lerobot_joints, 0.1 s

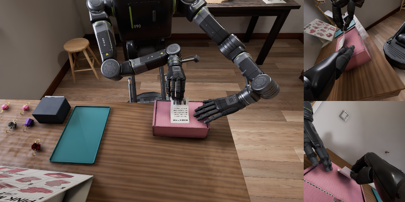R joints 54 -5 -81 97 -28 -102 78, 486 113 921, 64 -7 -77, 76 -8 64, 0, tips 15 42 123, 20 52 125, 4 52 125, -12 48 122, -28 50 110. L joints 59 35 -37 56 92 -96 -81, 532 278 835, -8 -7 -99, 2 100 -7, 30, tips 55 -104 75, 27 -143 97, 4 -154 100, -18 -145 97, -40 -123 85. Torso joints 266. Base. Camera 977 -29 1454, -67 3 -74, 9 100 -4
{"right_j1.pos": 54.5, "right_j2.pos": -4.6, "right_j3.pos": -81.1, "right_j4.pos": 96.9, "right_j5.pos": -28.0, "right_j6.pos": -102.5, "right_j7.pos": 78.0, "right_grip.pos": 0, "right_thumb_x.pos": 14.9, "right_thumb_y.pos": 41.9, "right_thumb_z.pos": 123.5, "right_index_x.pos": 20.2, "right_index_y.pos": 52.2, "right_index_z.pos": 125.1, "right_middle_x.pos": 3.8, "right_middle_y.pos": 52.2, "right_middle_z.pos": 125.1, "right_ring_x.pos": -12.4, "right_ring_y.pos": 48.2, "right_ring_z.pos": 121.9, "right_little_x.pos": -28.0, "right_little_y.pos": 49.5, "right_little_z.pos": 109.6, "left_j1.pos": 58.8, "left_j2.pos": 35.4, "left_j3.pos": -37.4, "left_j4.pos": 55.5, "left_j5.pos": 91.6, "left_j6.pos": -96.0, "left_j7.pos": -80.5, "left_grip.pos": 31, "left_thumb_x.pos": 55.4, "left_thumb_y.pos": -103.8, "left_thumb_z.pos": 74.6, "left_index_x.pos": 26.9, "left_index_y.pos": -143.4, "left_index_z.pos": 96.7, "left_middle_x.pos": 4.2, "left_middle_y.pos": -154.4, "left_middle_z.pos": 100.4, "left_ring_x.pos": -18.0, "left_ring_y.pos": -144.8, "left_ring_z.pos": 97.2, "left_little_x.pos": -39.8, "left_little_y.pos": -123.2, "left_little_z.pos": 85.0, "t1.pos": 266.1, "forward.pos": 0.0, "left.pos": 0.0, "turn_left.pos": 0.0}

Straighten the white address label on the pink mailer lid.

{"right_j1.pos": 56.9, "right_j2.pos": -4.2, "right_j3.pos": -81.4, "right_j4.pos": 96.3, "right_j5.pos": -25.3, "right_j6.pos": -102.3, "right_j7.pos": 79.0, "right_grip.pos": 0, "right_thumb_x.pos": 17.2, "right_thumb_y.pos": 59.7, "right_thumb_z.pos": 116.0, "right_index_x.pos": 20.0, "right_index_y.pos": 42.1, "right_index_z.pos": 120.1, "right_middle_x.pos": 4.4, "right_middle_y.pos": 47.4, "right_middle_z.pos": 122.4, "right_ring_x.pos": -12.4, "right_ring_y.pos": 47.8, "right_ring_z.pos": 121.8, "right_little_x.pos": -27.9, "right_little_y.pos": 49.5, "right_little_z.pos": 109.6, "left_j1.pos": 59.1, "left_j2.pos": 35.1, "left_j3.pos": -38.6, "left_j4.pos": 55.6, "left_j5.pos": 89.9, "left_j6.pos": -95.8, "left_j7.pos": -79.6, "left_grip.pos": 16, "left_thumb_x.pos": 55.6, "left_thumb_y.pos": -104.3, "left_thumb_z.pos": 74.9, "left_index_x.pos": 27.3, "left_index_y.pos": -143.7, "left_index_z.pos": 96.5, "left_middle_x.pos": 3.2, "left_middle_y.pos": -145.6, "left_middle_z.pos": 110.4, "left_ring_x.pos": -18.8, "left_ring_y.pos": -141.0, "left_ring_z.pos": 101.0, "left_little_x.pos": -39.8, "left_little_y.pos": -123.1, "left_little_z.pos": 85.1, "t1.pos": 266.0, "forward.pos": 0.1, "left.pos": 0.1, "turn_left.pos": 0.0}
